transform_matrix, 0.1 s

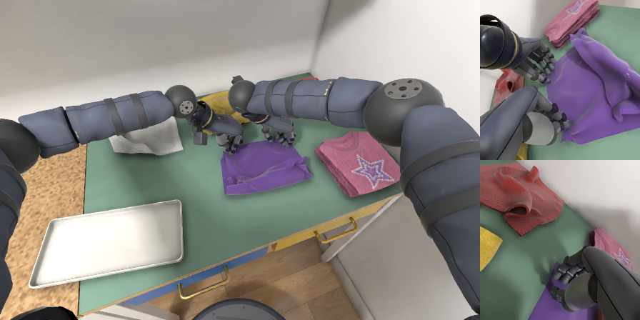R 626 -56 817, 1 -2 -100, 41 -91 2, 12, tips 15 37 124, 22 63 127, 3 63 125, -14 68 123, -30 68 111. L 566 72 818, 1 -1 -100, -40 91 -1, 0, tips 15 -51 120, 22 -46 124, 6 -48 125, -13 -47 122, -28 -49 109. Base. Head 5 52. Camera 125 6 1341, 61 5 -79, 9 -100 0
right matrix: 0.913 0.407 0.010 0.626 0.407 -0.913 -0.017 -0.056 0.003 0.019 -1.000 0.817; gripper: 0.012; thumb: 0.015 0.037 0.124; index: 0.022 0.063 0.127; middle: 0.003 0.063 0.125; ring: -0.014 0.068 0.123; little: -0.030 0.068 0.111
left matrix: -0.915 -0.404 0.010 0.566 -0.404 0.915 -0.011 0.072 -0.005 -0.014 -1.000 0.818; gripper: 0.000; thumb: 0.015 -0.051 0.120; index: 0.022 -0.046 0.124; middle: 0.006 -0.048 0.125; ring: -0.013 -0.047 0.122; little: -0.028 -0.049 0.109
base: 0.000 0.000 0.000
head: 0.086 0.906

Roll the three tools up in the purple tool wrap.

right matrix: 0.913 0.407 0.011 0.628 0.407 -0.913 -0.017 -0.058 0.003 0.020 -1.000 0.819; gripper: 0.039; thumb: 0.015 0.020 0.124; index: 0.021 0.073 0.126; middle: 0.004 0.074 0.125; ring: -0.013 0.075 0.121; little: -0.029 0.076 0.110
left matrix: -0.914 -0.405 0.010 0.566 -0.405 0.914 -0.011 0.072 -0.004 -0.014 -1.000 0.821; gripper: 0.001; thumb: 0.019 -0.074 0.106; index: 0.019 -0.028 0.115; middle: 0.005 -0.039 0.120; ring: -0.013 -0.048 0.122; little: -0.028 -0.050 0.109
